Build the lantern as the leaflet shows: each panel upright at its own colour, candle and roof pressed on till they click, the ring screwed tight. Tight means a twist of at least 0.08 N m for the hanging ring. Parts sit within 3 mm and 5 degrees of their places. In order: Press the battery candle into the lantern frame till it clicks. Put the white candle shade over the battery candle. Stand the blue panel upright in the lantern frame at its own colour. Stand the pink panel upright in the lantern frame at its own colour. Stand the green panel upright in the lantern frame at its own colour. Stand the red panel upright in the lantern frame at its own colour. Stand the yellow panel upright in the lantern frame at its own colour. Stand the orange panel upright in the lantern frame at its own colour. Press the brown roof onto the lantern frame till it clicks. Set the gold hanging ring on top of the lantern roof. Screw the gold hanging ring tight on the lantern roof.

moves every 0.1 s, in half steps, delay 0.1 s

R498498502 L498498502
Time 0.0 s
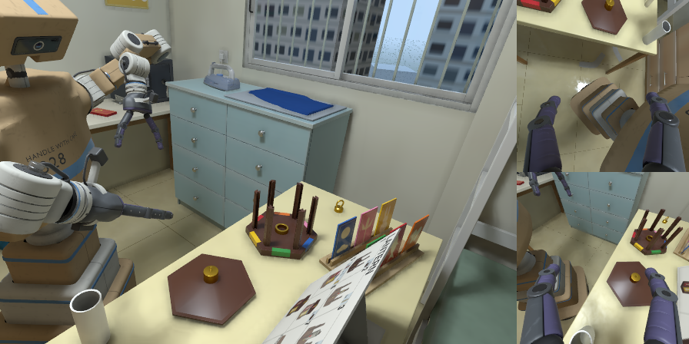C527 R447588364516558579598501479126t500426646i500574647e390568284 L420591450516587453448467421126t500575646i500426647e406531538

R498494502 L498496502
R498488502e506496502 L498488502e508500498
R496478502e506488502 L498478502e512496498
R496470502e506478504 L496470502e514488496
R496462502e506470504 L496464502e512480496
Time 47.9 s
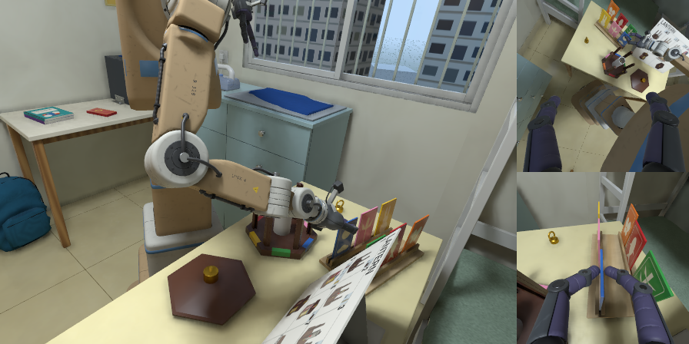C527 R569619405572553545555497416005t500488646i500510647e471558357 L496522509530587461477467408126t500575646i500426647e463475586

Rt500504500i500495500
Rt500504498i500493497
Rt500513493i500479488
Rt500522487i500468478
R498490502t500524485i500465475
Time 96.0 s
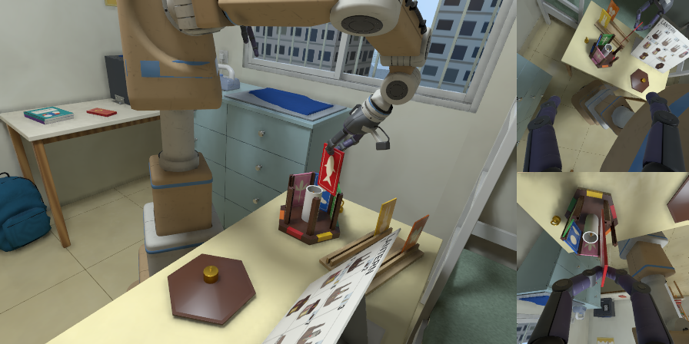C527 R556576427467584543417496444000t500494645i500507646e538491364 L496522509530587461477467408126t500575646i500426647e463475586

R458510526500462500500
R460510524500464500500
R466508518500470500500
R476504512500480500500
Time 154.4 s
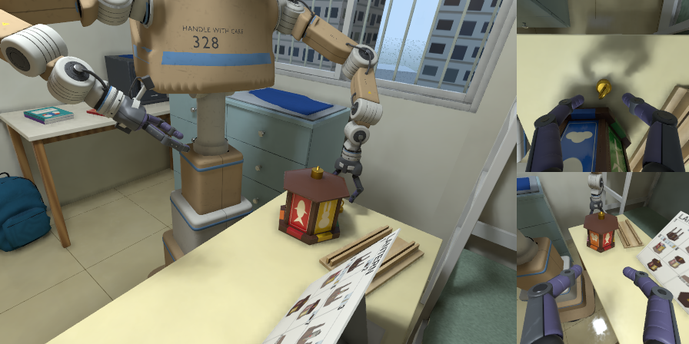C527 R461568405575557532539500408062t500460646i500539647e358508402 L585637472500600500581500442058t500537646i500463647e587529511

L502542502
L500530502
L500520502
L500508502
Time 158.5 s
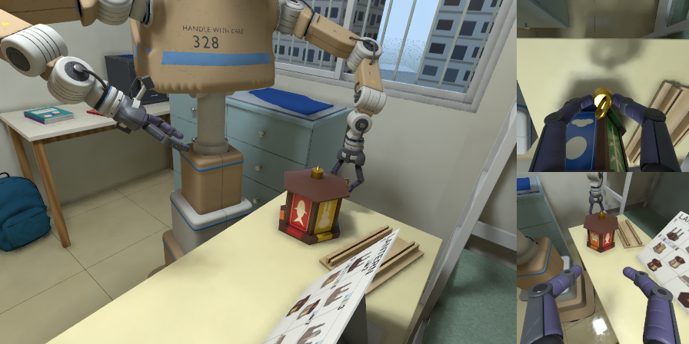C527 R461568405576557533539500408062t500460646i500539647e358508402 L586624472500600498581499442025t500521645i500479646e592521516

L492394498502486502500
L486396492502476500500
L480400486502468500500e506440482
L474410482502466502500e502426472
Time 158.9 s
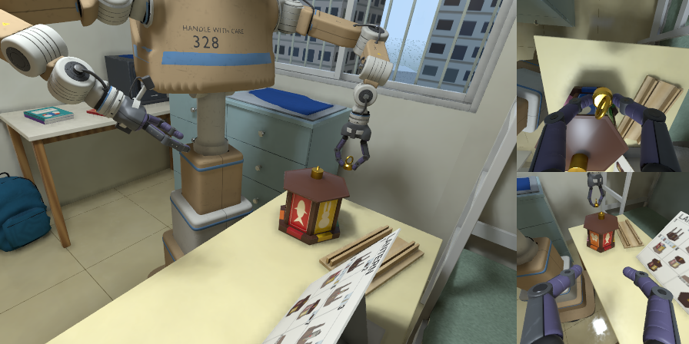C527 R461568405575557533539500408062t500460646i500539647e358508402 L584603471500600498586499450025t500521645i500479646e595511519

L462428476502464502500e494432456
L452450470502462500500e487448448
L440472459502460500500e479462432
L434488455500460502500e471472428
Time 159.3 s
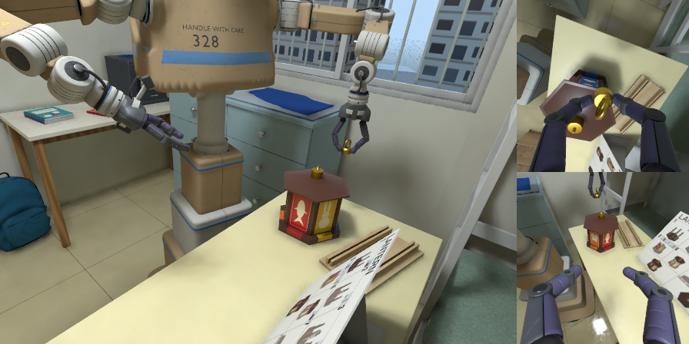C527 R461568405576557532539500408062t500460646i500539647e358508402 L577588466500600499596499473025t500521645i500479646e595497512

L430496451500460502500e465490426
L428502451500460500500e463504426
L432504457500464500500e461514434
Re502500498 L440500459498468502500e461500442
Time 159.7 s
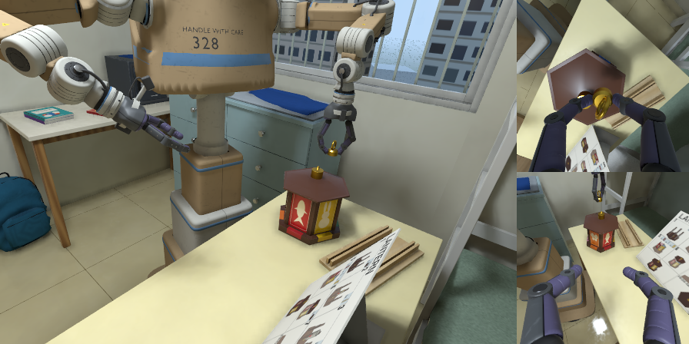C527 R461568405575557533539500408062t500460646i500539647e358509402 L563588456501600500600499502025t500521645i500479646e588495497

L456502472500476502500e466496456
L472500484500484500500e476494470
L488498494498492500500e490496488
hold
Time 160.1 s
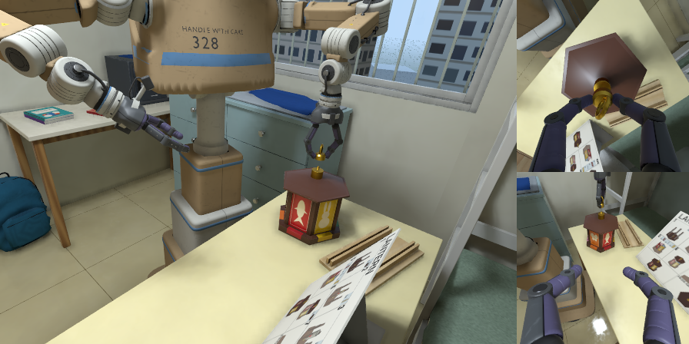C527 R461568405576557533539500408062t500460646i500539647e358508402 L553588449501600500598499520025t500521645i500479646e581494487

hold
hold
hold
hold
hold
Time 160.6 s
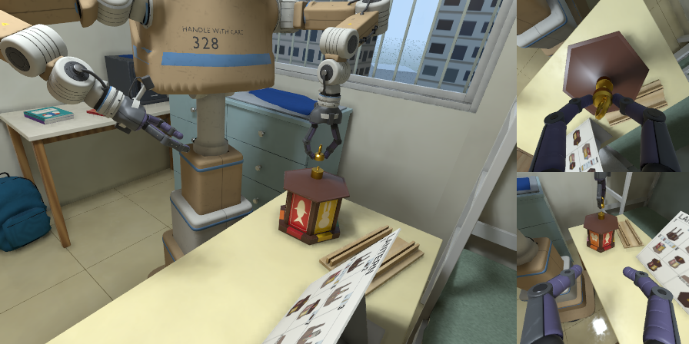C527 R461568405576557533539500408062t500460646i500539647e358508402 L553588448501600499598500521025t500521645i500479646e581494487

L502498504
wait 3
L500498504500484500500
L500498504500464500500
L500496504500436500500
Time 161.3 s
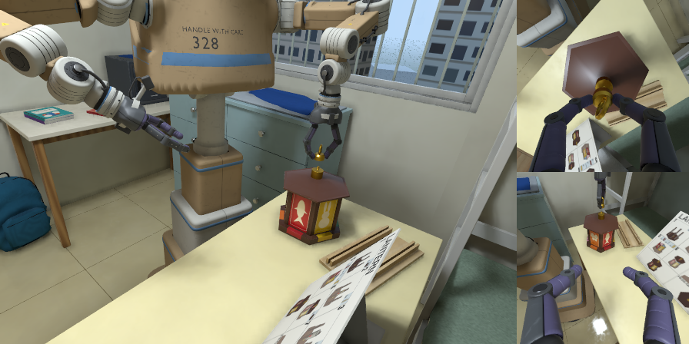C527 R461568405576557533539500408062t500460646i500539647e358508402 L553588448501600499597500525025t500521645i500479646e581494487

L500496502498414500500e498500498
L502498502498400500500e498496498
L500498502498396502500
Re504508498 L500498504500396502500e500502500
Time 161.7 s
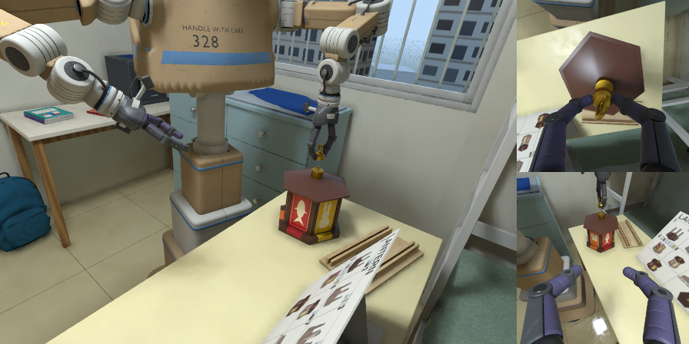C527 R461568405576557532539500408062t500460646i500539647e358508402 L553588448501600499568500573025t500521645i500479646e581495487

L502496504500398502500e498492498
L500498504500398500500
L500500504498396500500
L500498502498398500500
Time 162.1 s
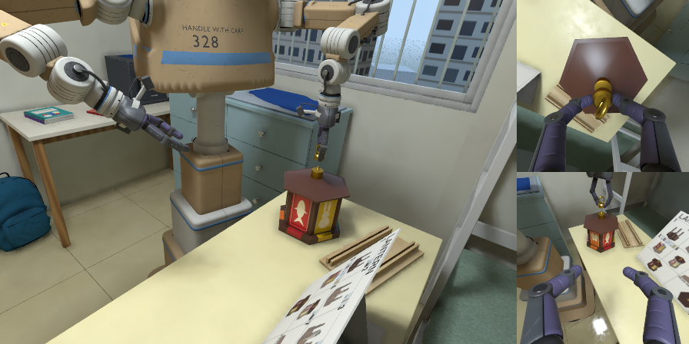C527 R461568405575557533539500408062t500460646i500539647e358508402 L553588448501600500501500600025t500521645i500479646e581495487

Re502506498 L500498504498406502500e502512502
L500504504500436500500
L500508504
L500512504
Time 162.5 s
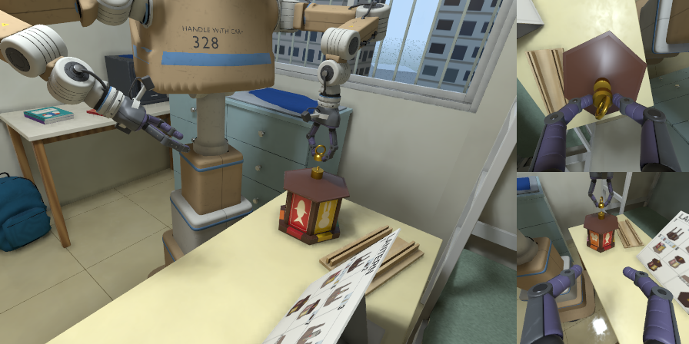C527 R461568405575557533539500408062t500460646i500539647e358509402 L553589448501600499442501581025t500521645i500479646e582498488

L500512506500500498500
L500508506
hold
hold
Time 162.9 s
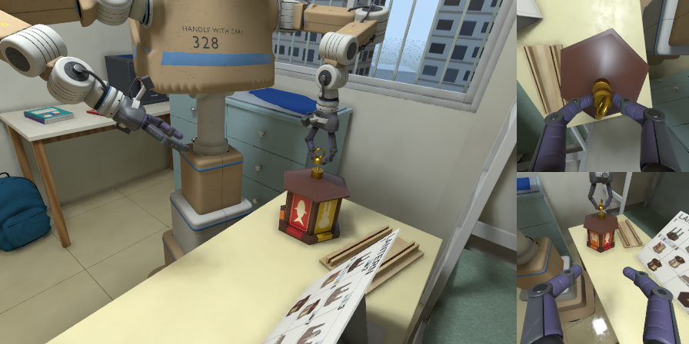C527 R461568405575557533539500408062t500460646i500539647e358509402 L553591449502600500440501580025t500521645i500479646e581500487

hold
L502498502500502500500
L502502502500506500500
L502506500500508502500
L502508500500510500500
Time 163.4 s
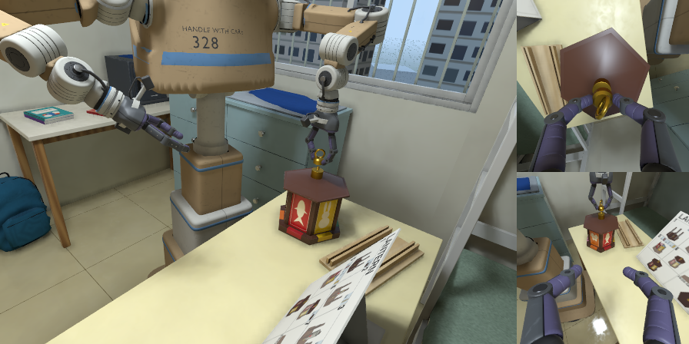C527 R461568405576557533539500408062t500460646i500539647e358509402 L553592449502600500442501582025t500521645i500479646e581500487

L504506502500510500500
L502504502498508500500
hold
hold
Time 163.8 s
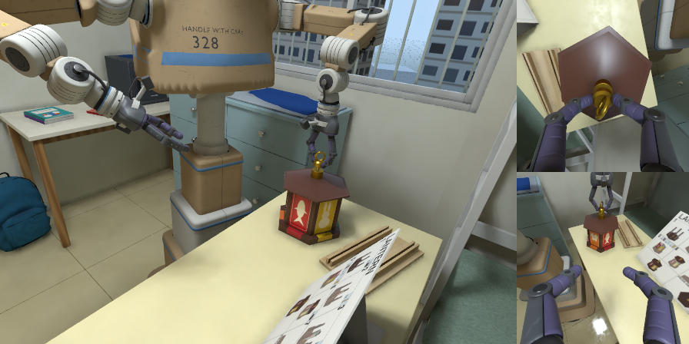C527 R461568405576557533539500408062t500460646i500539647e358509402 L554594448502600500447501585025t500521645i500479646e581501487

hold
L500500504
hold
L500504504
L500508504
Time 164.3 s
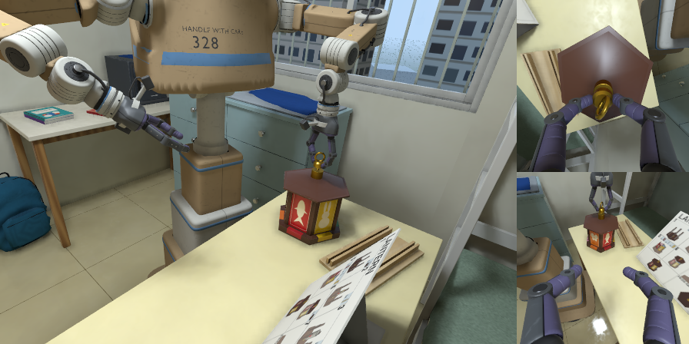C527 R461568405576557533539500408062t500460646i500539647e358509402 L554594448502600499448501585025t500521645i500479646e581501487

L500510504
L502508504
L502504504
L500502504500500500500
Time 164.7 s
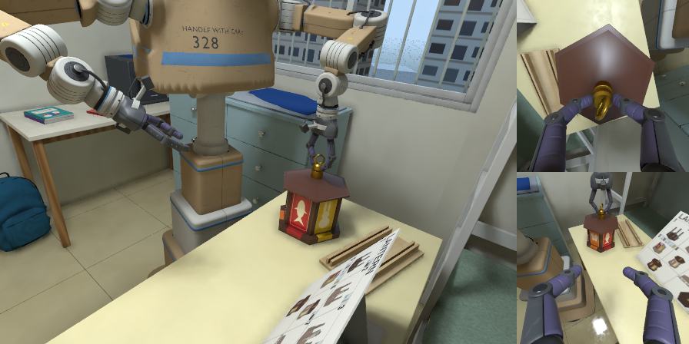C527 R461568405576557533539500408062t500460646i500539647e358509402 L554596448502600500448501585025t500521645i500479646e581503487

hold
hold
L500502504500516500500
L500502504500536500500
L500502504502566500500
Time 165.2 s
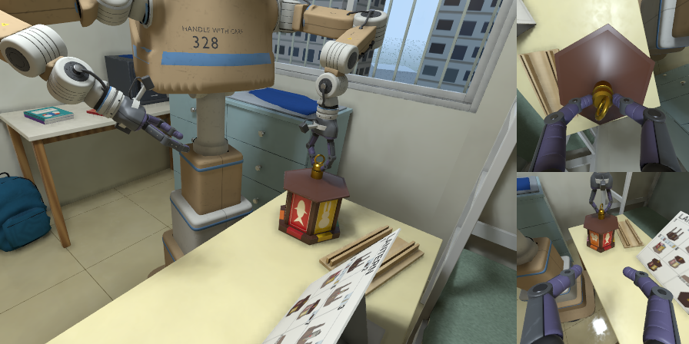C527 R461568405576557533539500408062t500460646i500539647e358509402 L554596448502600499451501587025t500521645i500479646e581503487

L500502504502592500500e492486488
L500502504502608500500
L500502504502610500500
L500502504502612500500e492480488
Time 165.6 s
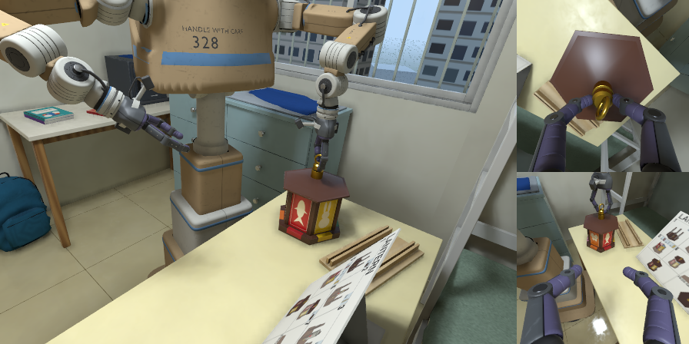C527 R461568405576557533539500408062t500460646i500539647e358509402 L554596448502600500507500600025t500521645i500479645e580500486

L500502504502610500500
L500502504502608500500
L500502504502610500500
L500502504502610500500e488478488
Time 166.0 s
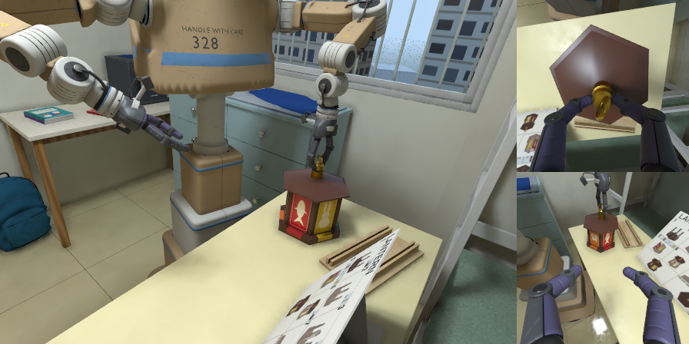C527 R461568405576557533539500408062t500460646i500539647e358509402 L554596448501600500576499566025t500521645i500480645e579496484

L500502504502610500500
L500500504502608500500
L500500504500610500500e492496494
L500502504500610500500
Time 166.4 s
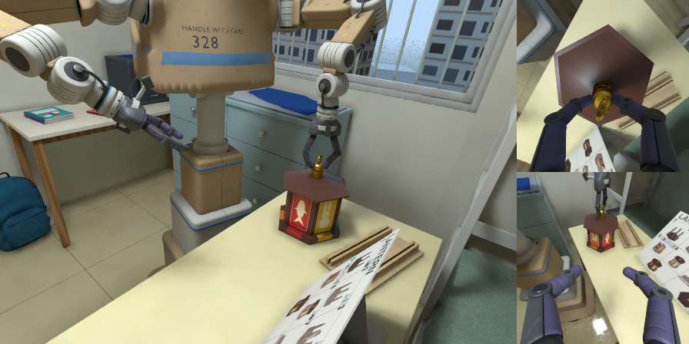C527 R461568405576557533539500408062t500460646i500539647e358509402 L554596448501600500600499493025t500521645i500480645e577491483

L500500504502610498500e500502498
L500500504502612498500
L500502504502612500500e502506500
L500500504502610500500
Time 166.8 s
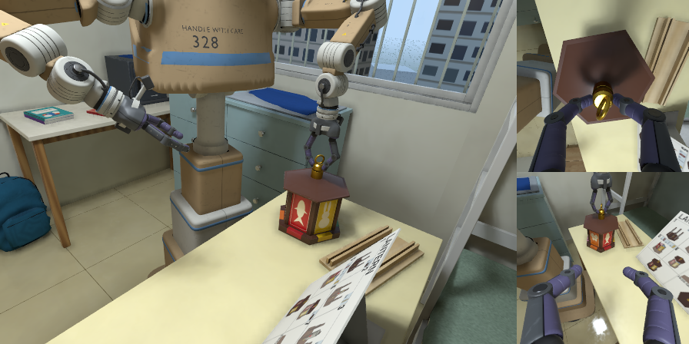C527 R461568405576557533539500408062t500460646i500539647e358508402 L554597448502600500567499425025t500521645i500480645e577491482

L500500504500608500500e500506500
L500500504500610500500
L500500504502610500500e498502498
L500500504502610498500e496506496
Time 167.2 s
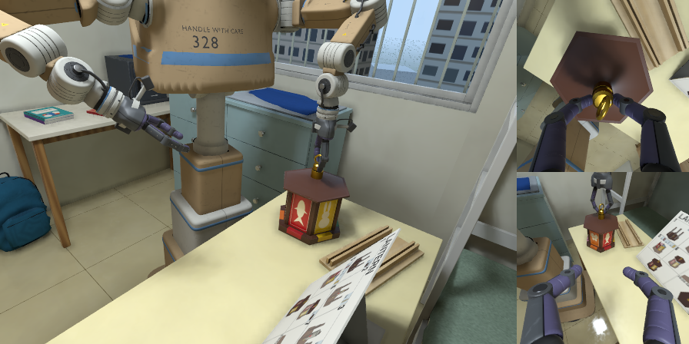C527 R461568405576557533539500408062t500460646i500539647e358509402 L554597448501600500494500400025t500521645i500480645e577491483

L500500504502608500500
L500500504502610500500e502504500
L500500504500610500500
L500500504500612500500e500508500
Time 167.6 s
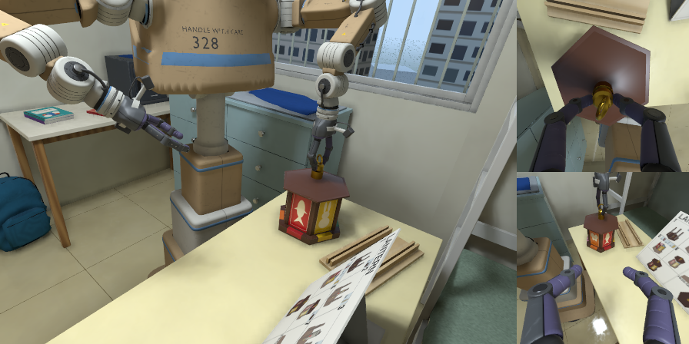C527 R461568405576557533539500408062t500460646i500539647e358509402 L554597448502600500426501433025t500521645i500480645e576491482

L500500504502608500500
L500500504502608500500
L500500504502608500500
L500500504502608500500
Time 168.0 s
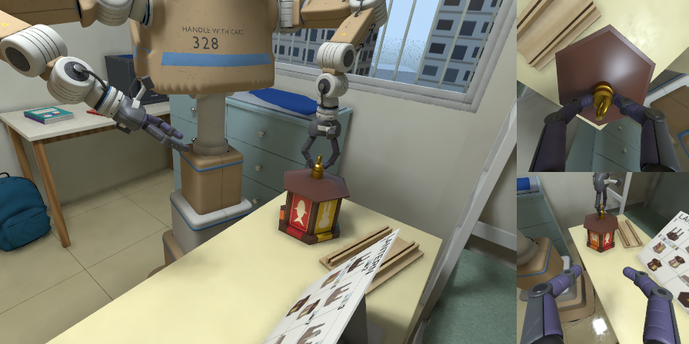C527 R461568405576557533539500408062t500460646i500539647e358509402 L554597448501600500400501506025t500521645i500479645e576490482

L502500504502604500500
L500500504500566500500
hold
hold
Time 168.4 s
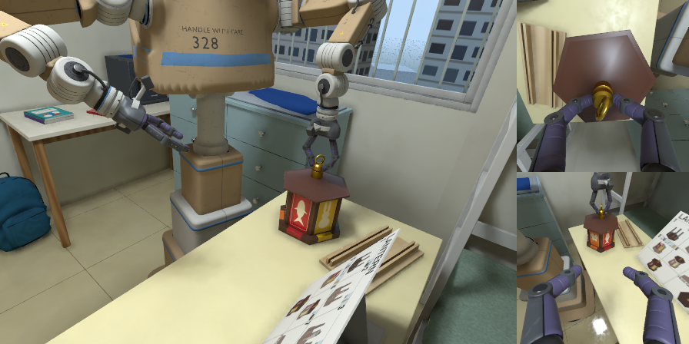C527 R461568405576557533539500408062t500460646i500539647e358509402 L554597448502600500425501566025t500521645i500479645e574487480

hold
Lt500495499i500508498
Lt500499500i500501500
Lt500502500i500498500
Lt500504500i500496500
Lt500508500i500493500
Lt500508500i500492500
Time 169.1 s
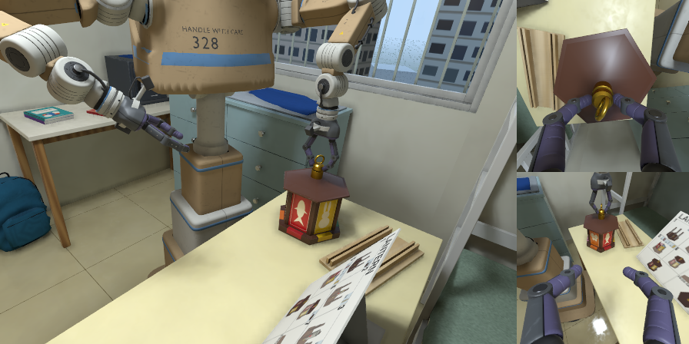C527 R461568405576557533539500408062t500460646i500539647e358509402 L554597448501600500426501567030t500523645i500477646e574487480

Lt500505501i500495501
hold
hold
hold
L502498502500492500500
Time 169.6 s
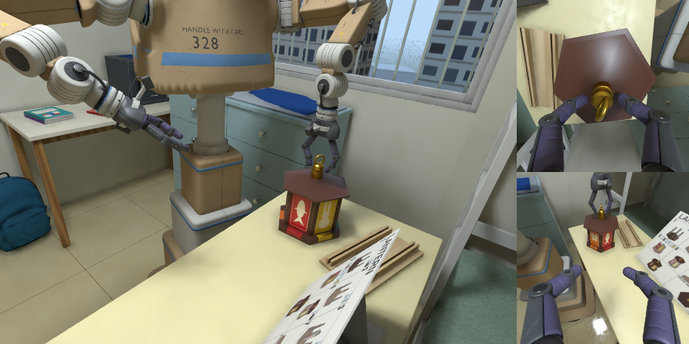C527 R461568405576557533539500408062t500460646i500539647e358509402 L553597448501600500426501567044t500530646i500470647e574487480

L502498502500478500500
L500498504500450500500
L500498504498418500500
L500498504498398500500
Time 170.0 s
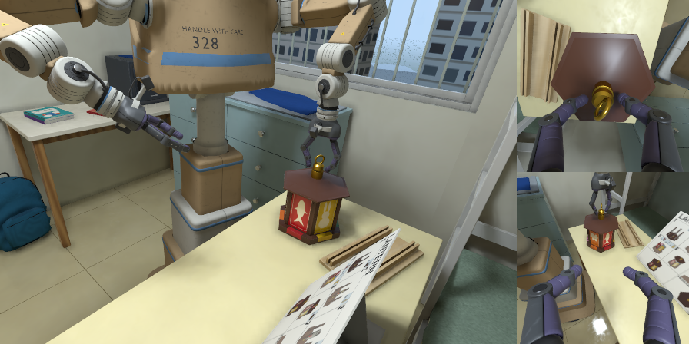C527 R461568405576557533539500408062t500460646i500539647e358509402 L554597448501600500411501546044t500530646i500470647e574488481

L500498502498392500500
L500498502498388500500
L500498504498388500500e506514504
L502498504498390500500
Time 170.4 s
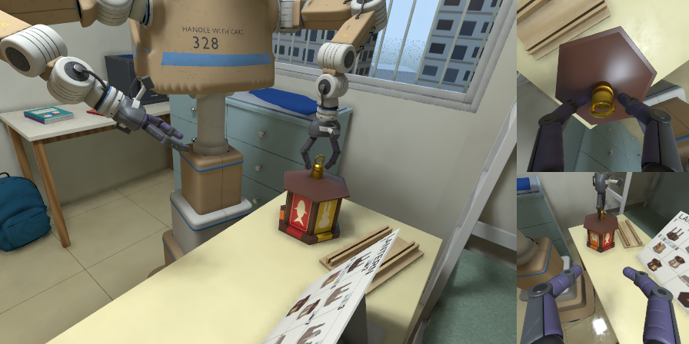C527 R461568405576557533539500408062t500460646i500539647e358509402 L554597448501600500405501470044t500530646i500470647e577492483

L500498502498392500500
L500498502498390500500
L500498504498392500500
L500498504498392500500
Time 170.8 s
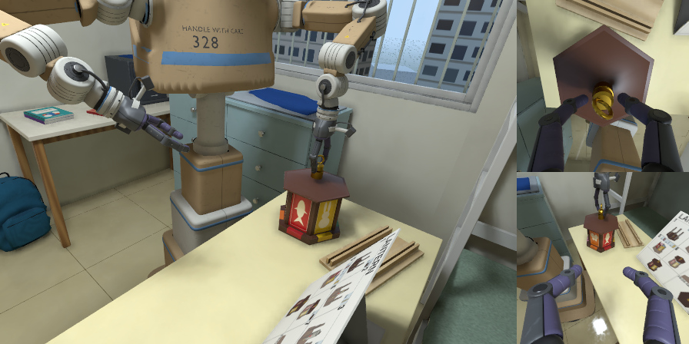C527 R461568405576557533539500408062t500460646i500539647e358509402 L554597448501600500463500407044t500530646i500470647e579497485

L500498504498388500500
L500498502498390500500
L500498502500390500500
L500498504500392500500
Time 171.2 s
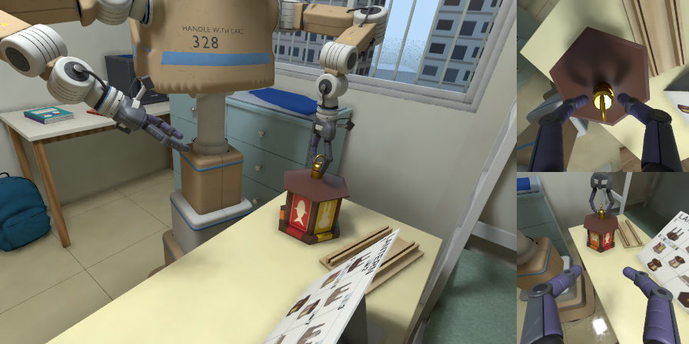C527 R461568405576557533539500408062t500460646i500539647e358509402 L554597448501600500532499405044t500530646i500470647e580501486

L500498504498390500500e502514504
L500498504498388500500e500506500
L500498504498388500500e496498494
L500498502498388500500
